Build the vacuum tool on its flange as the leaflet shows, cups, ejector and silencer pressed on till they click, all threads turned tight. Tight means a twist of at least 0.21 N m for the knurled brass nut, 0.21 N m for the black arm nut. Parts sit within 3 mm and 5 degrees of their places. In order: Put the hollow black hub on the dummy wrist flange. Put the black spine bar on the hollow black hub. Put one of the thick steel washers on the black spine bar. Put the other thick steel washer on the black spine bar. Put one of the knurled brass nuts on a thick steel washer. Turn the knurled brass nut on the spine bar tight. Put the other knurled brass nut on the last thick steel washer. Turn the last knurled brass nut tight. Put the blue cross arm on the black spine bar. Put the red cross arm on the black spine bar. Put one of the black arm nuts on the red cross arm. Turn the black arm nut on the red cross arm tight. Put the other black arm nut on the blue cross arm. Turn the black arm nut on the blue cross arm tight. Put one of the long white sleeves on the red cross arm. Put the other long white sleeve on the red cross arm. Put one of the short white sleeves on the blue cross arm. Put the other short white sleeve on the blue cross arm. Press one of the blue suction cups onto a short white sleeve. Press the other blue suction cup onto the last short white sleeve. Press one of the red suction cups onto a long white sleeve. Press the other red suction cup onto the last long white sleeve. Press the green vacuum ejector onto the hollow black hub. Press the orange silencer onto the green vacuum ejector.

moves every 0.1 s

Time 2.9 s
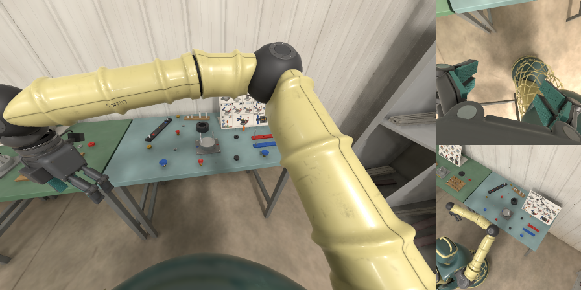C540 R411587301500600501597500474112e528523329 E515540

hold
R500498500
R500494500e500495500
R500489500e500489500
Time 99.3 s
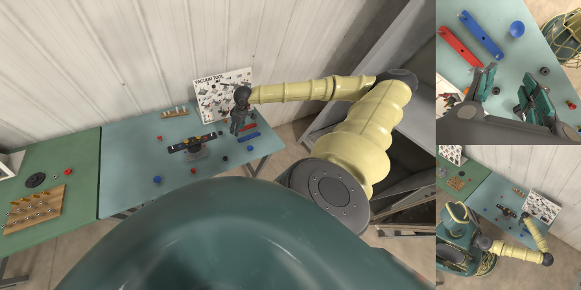C557 R529663381498600500451500413054e641575347 E467557

R535518517500460499500
R535521517500459500500
R534522516501461500500
R529521513501467500500
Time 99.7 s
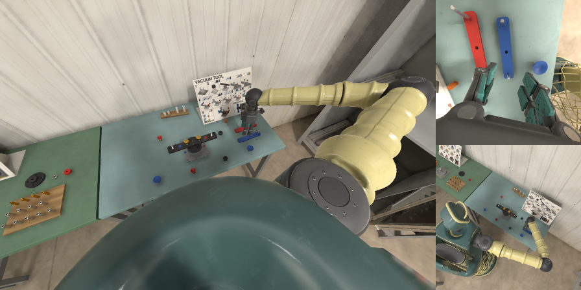C557 R544672389499600500508500400054e647576339 E467557

R523519511500474499500
R516518508500481499500
R511515505501487500500
R506511502501493500500
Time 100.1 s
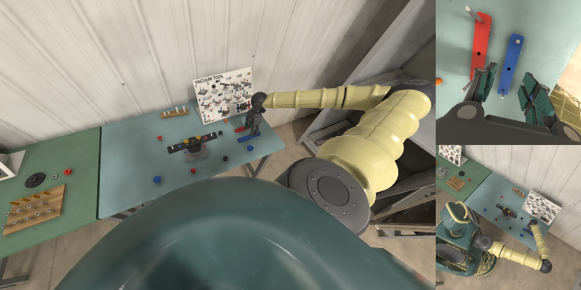C557 R552680393499600500538501407054e649576337 E467557

R503507500
hold
R499500500500500500500
hold
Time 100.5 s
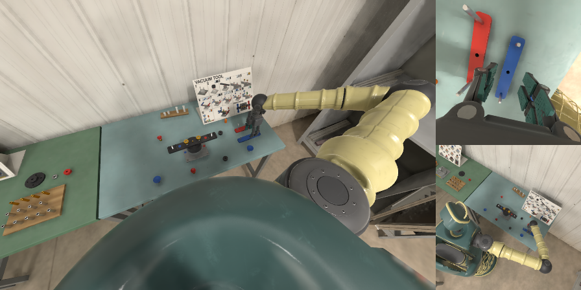C557 R553682393499600500540501408054e648576337 E467557

hold
R499507499
R498516499
R498523500
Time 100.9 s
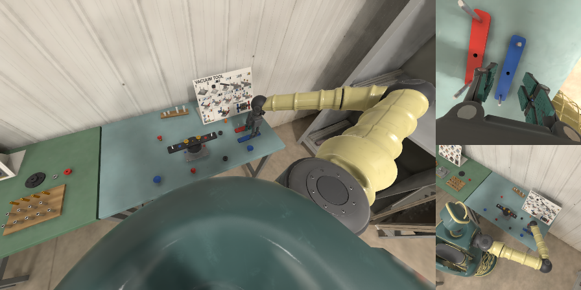C557 R553686393499600500540501408054e647577339 E467557

R499525500
R500520499
R499512499501500500460
R499505499501500500460
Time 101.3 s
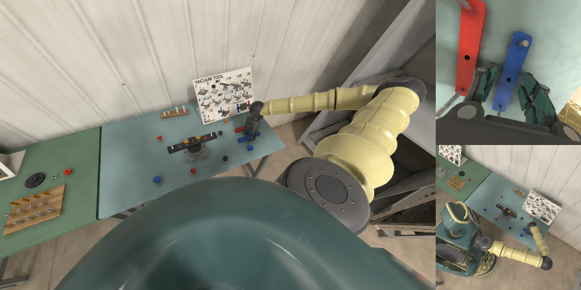C557 R552694393499600501540501408050e644577342 E467557

R500501499500500500460
R500499499500500500469
hold
hold
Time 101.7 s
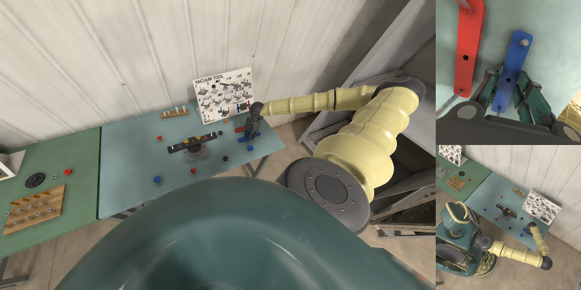C557 R552695393499600501540501408032e644577342 E467557

R499495500
R498489499
R493482498500498500500
R487475496500495500500
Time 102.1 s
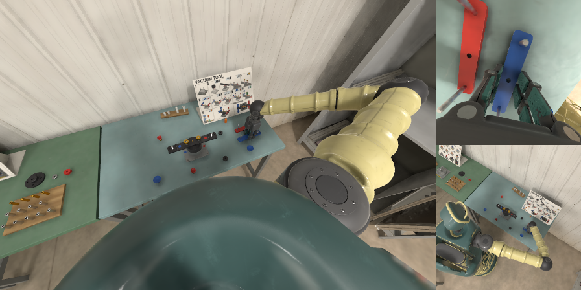C557 R551691393499600501541501409032e645577341 E467557

R476470493500491500500
R466468489500488500500
R455468487500484500500
R448470484499481500500
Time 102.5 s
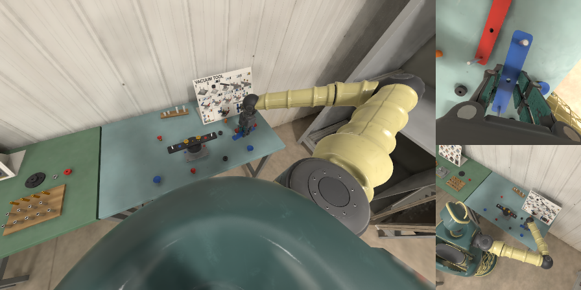C557 R538678389499600501556502417032e642576346 E467557

R444472482499479499500
R443475482500479500500
R442478482500479500500
R441480481500478500500
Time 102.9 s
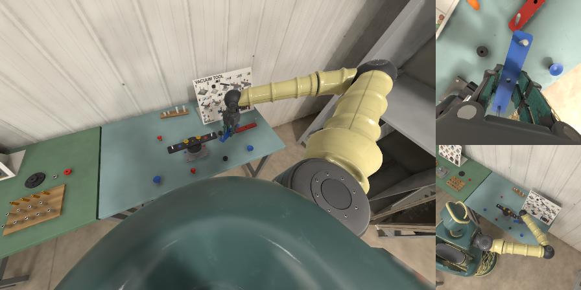C557 R517668382499600501576501436032e626572361 E467557

R440481482500478500500
R440483482500478501500e453510532
R440485481499478501500e451514530
R442489480499477501500e445506529
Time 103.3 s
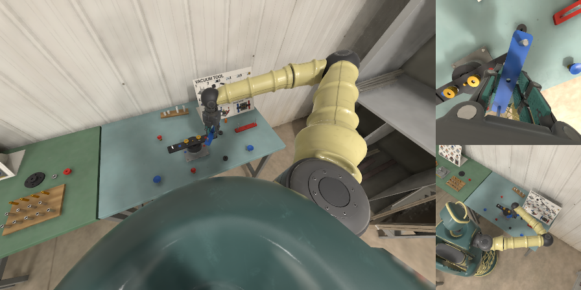C557 R488659373500600501595500468032e605572376 E467557

R440489482500477501500
R439491480500478500500
R439493480500478500500e434497521
R440495481500477501500e435499517
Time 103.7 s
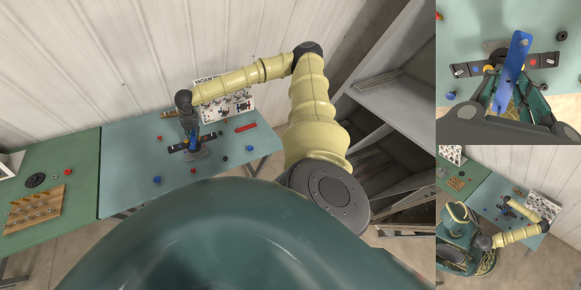C557 R463656365500600500600500502032e577570387 E467557

R442500481500478501500e438501513
R445503483501479501500e438500509
R455512485501483500500e450508506
R466513489500488501500
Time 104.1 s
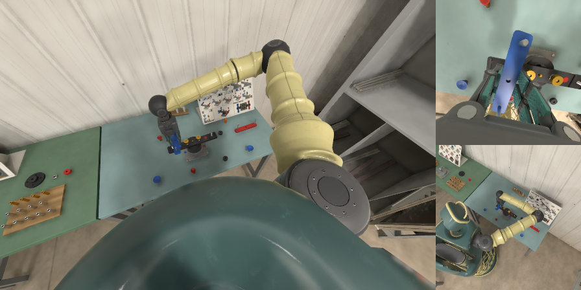C557 R440658358500600501595500532032e551571391 E467557

R482515493500493501500
R493512498500497501500
hold
hold
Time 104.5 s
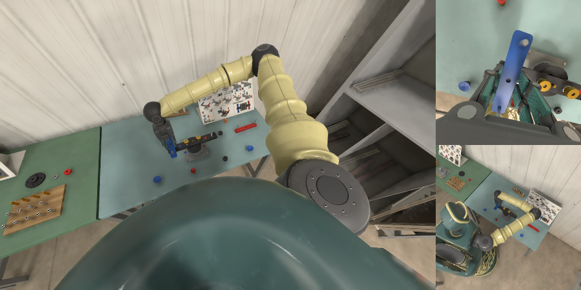C557 R434663357499600501592500538032e545574391 E467557

hold
R500500500
hold
hold
hold
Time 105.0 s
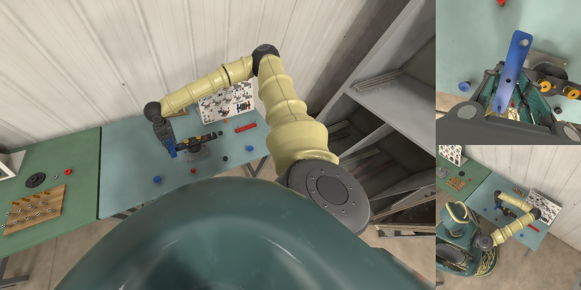C557 R434663357499600501593501538032e545574391 E467557

R501500499
hold
hold
hold
R499502500
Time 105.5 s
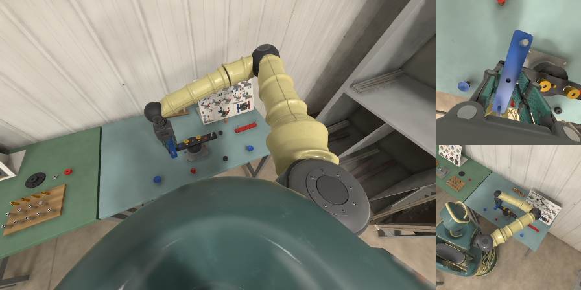C557 R435664357499600501593501538032e545574391 E467557

R499504500
R500505500
R500505500
R500505500
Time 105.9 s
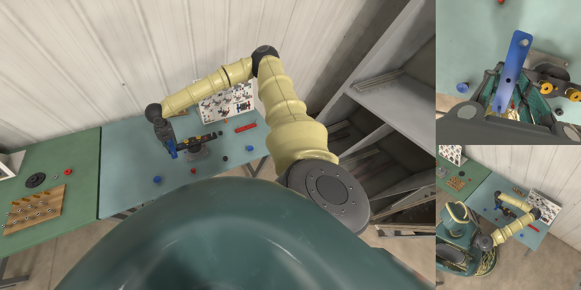C557 R435665357499600500593500538032e545576391 E467557

R500504499
R500502499
hold
hold
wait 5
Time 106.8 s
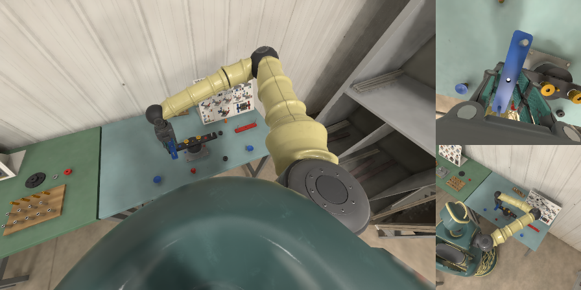C557 R435667357499600501593501538032e545576391 E467557

R499503499
R499508499
R500509500
R500507500
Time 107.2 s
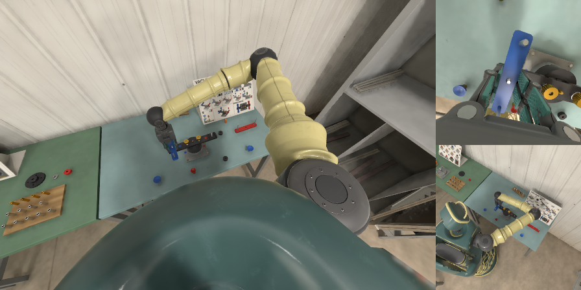C557 R434670357499600501593500538032e544577391 E467557

R500504500
R500501499
hold
hold
R500500500500500500514
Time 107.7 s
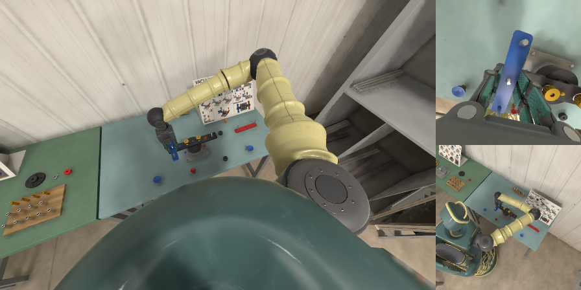C557 R434671357499600501593500538032e544578391 E467557

hold
hold
hold
R500499500
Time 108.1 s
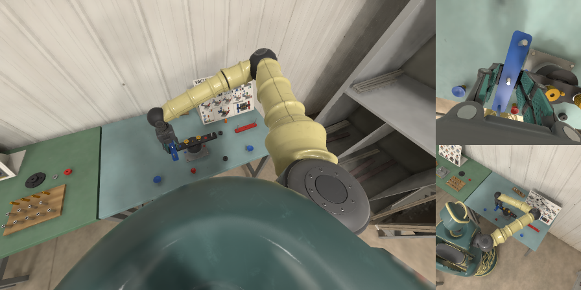C557 R434671357499600501593501538046e544578391 E467557

R501494500
R504487501500501500500e507496500
R513478506500505500500e520491500
R524473512500510500500e532486499
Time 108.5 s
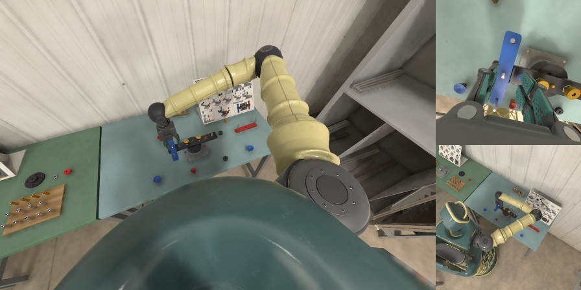C557 R439664359499600501594501533046e548575391 E467557

R537474520500515500500e547487497
R548479524500519500500
R554485527500521500500
R554490527499521499500e562497486
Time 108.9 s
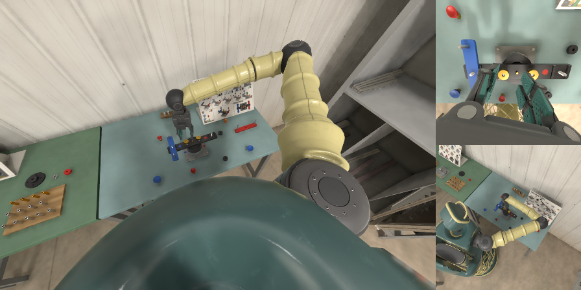C557 R459656369498600501600502505046e571570388 E467557

R554494527499521499500
R554496527500522499507
R555498527500522499500
R555500527500522499500e555503475
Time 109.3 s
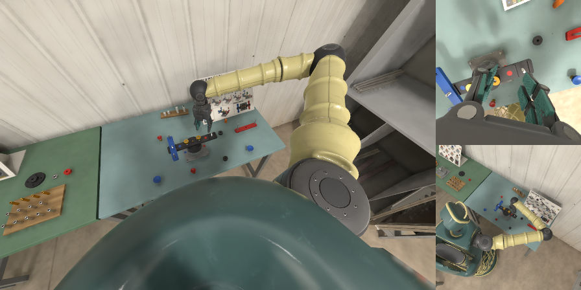C557 R483655381499600500596501473053e597570380 E467557

R555503528500521499500e552506473
R555504528500521499500e548505472
R554505527500522500500
R554507527501522500500
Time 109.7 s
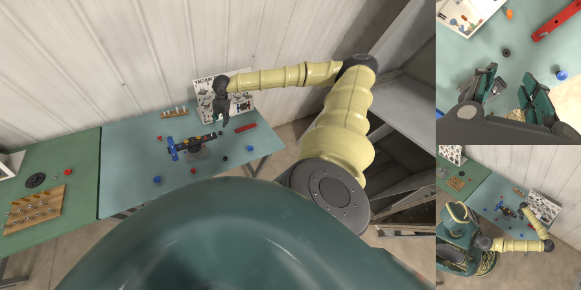C557 R503656391499600500585501447053e619572367 E467557

R555509527501521499500
R554510526500521499500
R552512526500521499500
R550514525500520499500
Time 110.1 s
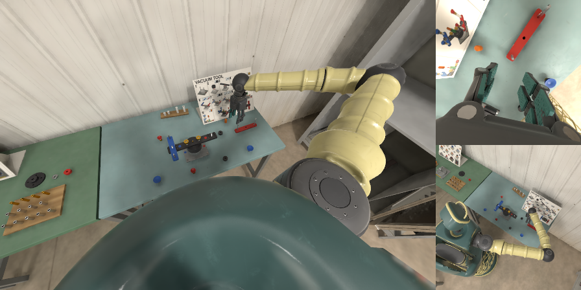C557 R530662404499600500561501421053e633573355 E467557

R544515522501517500500
R538516519501515500500
R530516514500512499500
R523516511500509499500
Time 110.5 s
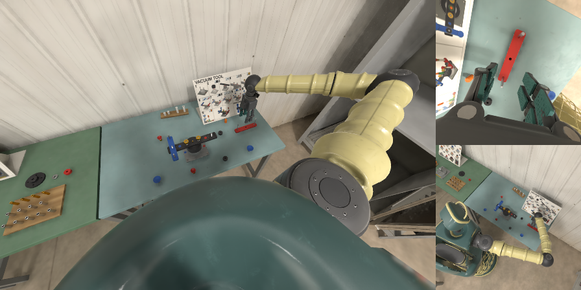C557 R545669412499600500543500410053e640574348 E467557

R515515508501506500500
R510514504501504500500
R505510501
R501507500500501500500
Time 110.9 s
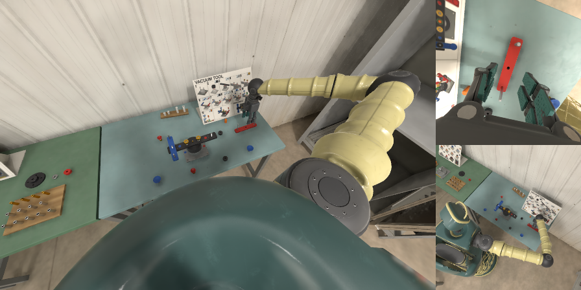C557 R549674414499600501539501408053e641575347 E467557

hold
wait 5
R499499500
hold
hold
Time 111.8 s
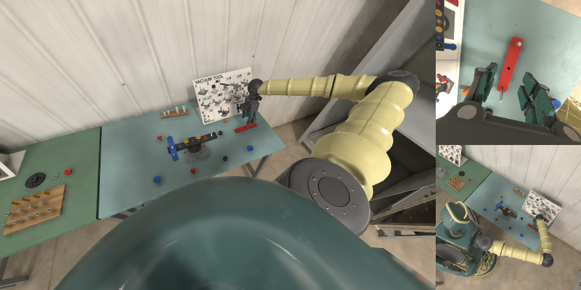C557 R549675414499600501539501408053e640575347 E467557

hold
R499506499
R499515499
R499527499
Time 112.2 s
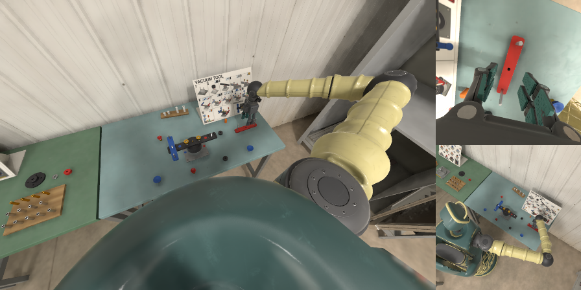C557 R549679414499600501538501408053e640575348 E467557

R499534500e490508509
R500533500
R500527499
R500517499
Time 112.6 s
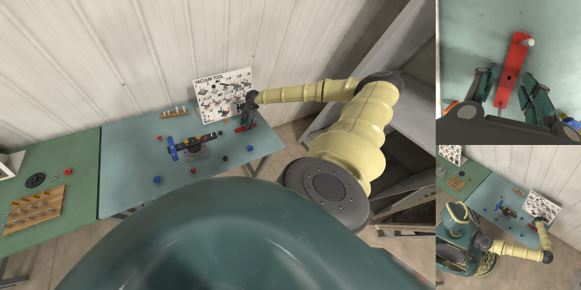C557 R548693414499600500539501408053e636578352 E467557

R499510498501500500460
R499504499501500500460
R500501499500500500460
R500499499500500500466
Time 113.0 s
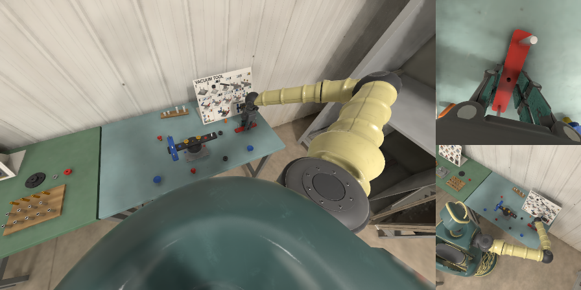C557 R549695414499600501539501408032e635579353 E467557

hold
hold
R499496500500501500500
R498492499
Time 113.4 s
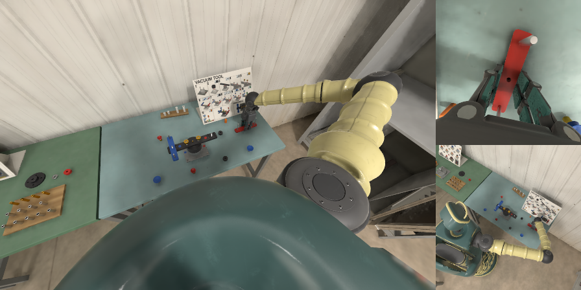C557 R548694414499600501538501407032e635579353 E467557

R495487497500504499500
R490482494500507499500
R484477491500511500500
R478475488500516500500
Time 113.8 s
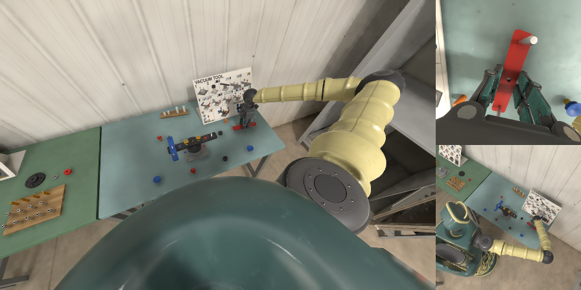C557 R544686411499600501525501403032e636577352 E467557

R470472483500522500500
R464471479500526500500
R460471476499529500500
R457471475499532500500
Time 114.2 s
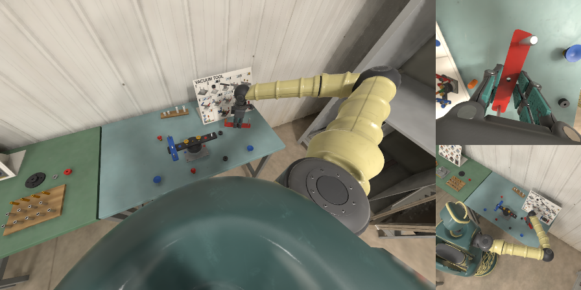C557 R528674402499600501485501401032e633576355 E467557

R455473475500533500500e481498517
R454475475500534501500e479499518
R455478474499534501500e475498520
R455480474499534500500e472497522
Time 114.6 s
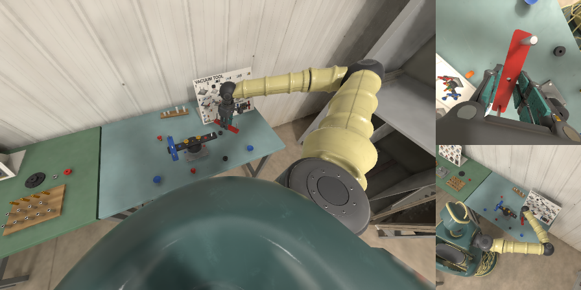C557 R509664391499600501439500421032e624574363 E467557

R455484474500534500500
R457488475500532500500
R464495478500527500500
R472502483500521501500
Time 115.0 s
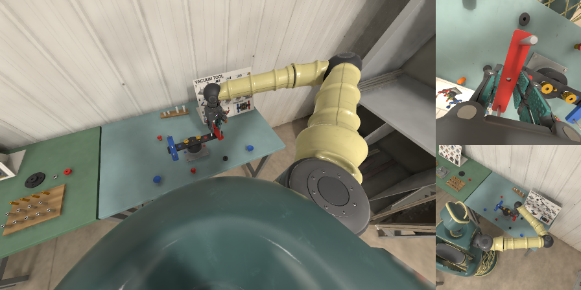C557 R494660382500600501413500451032e610573373 E467557

R484507490500513501500
R493508495499506501500
R498505498
R499501499500501500500
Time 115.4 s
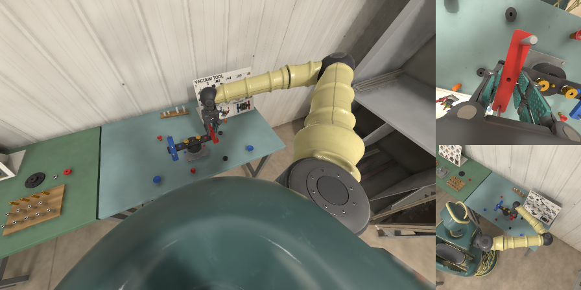C557 R489663380499600500408499462032e606574375 E467557

hold
hold
R500501500
R500504500
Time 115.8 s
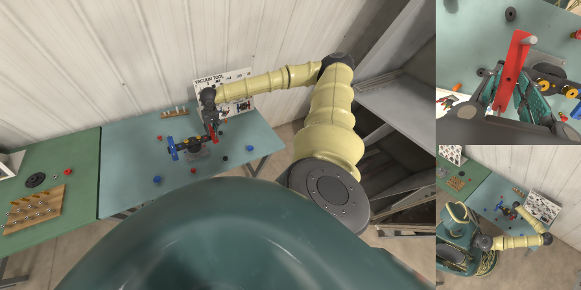C557 R489663380499600500407499462032e606574375 E467557

R500505500
R500505500e499504500
R499505499e499506500
R500504499
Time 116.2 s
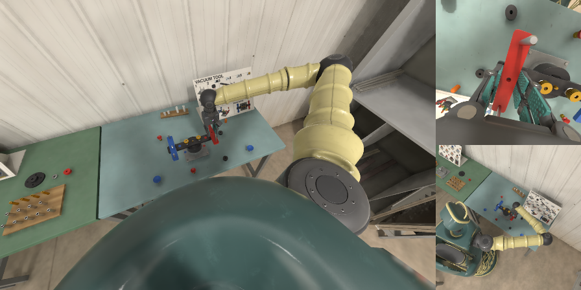C557 R489666380499600500407499462032e605576375 E467557

R500502500
R499501500
hold
hold
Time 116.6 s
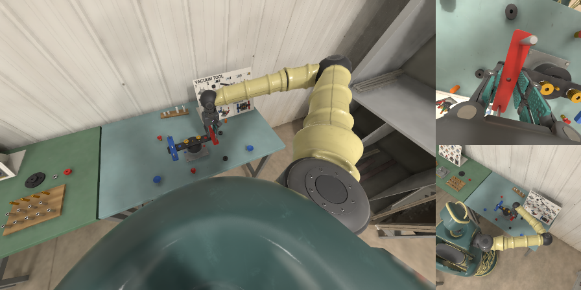C557 R489667380499600500407499462032e605576375 E467557

R500503499
R500508499
R499510499
R499507500
